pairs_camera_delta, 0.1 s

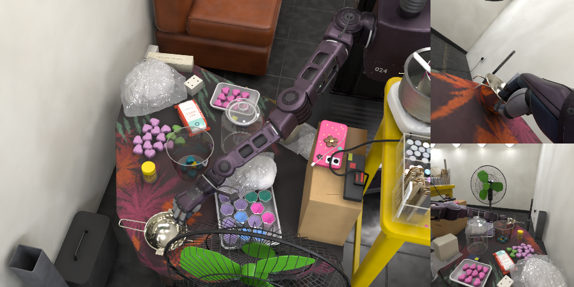R -97 223 1421, -38 76 53, -66 18 -73, 0, tips 12 31 104, 20 43 105, 5 43 106, -8 34 52, -17 32 47. Camera 1719, 0 -57 -82

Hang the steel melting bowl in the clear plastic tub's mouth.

position x=+0 y=-1 z=-2 grip=+1 thumb thumb_x=+0 thumb_y=+8 thumb_z=-2 index index_x=-1 index_y=-3 index_z=-1 middle middle_x=+0 middle_y=-5 middle_z=-2 ring ring_x=+0 ring_y=+0 ring_z=-1 little little_x=+0 little_y=+0 little_z=-1
